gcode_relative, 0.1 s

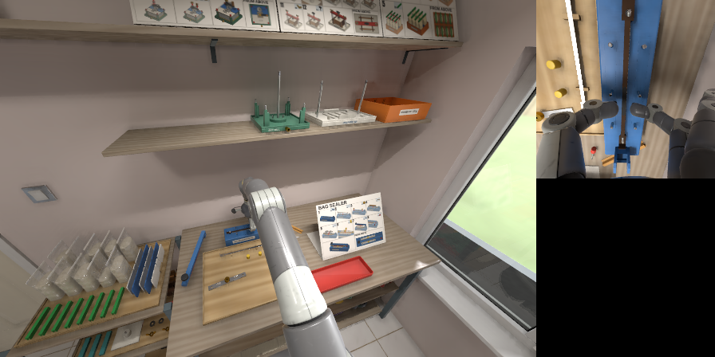R 777 9 88, 0 1 -100, 100 -1 0, 17, tips 0 -23 157, 30 124 158, 0 17 160, -30 121 160. Base. Camera 26 131 886, 81 -25 -53, -29 -96 0

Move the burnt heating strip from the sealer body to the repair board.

G91 G1 X0.6 Y0.3 Z-4.8 A0.0 B0.0 C0.0 S15.3
M100 (index) 0.0 2.3 -1.4
M100 (middle) 0.0 2.9 0.9
M100 (ring) 0.0 1.1 -1.0
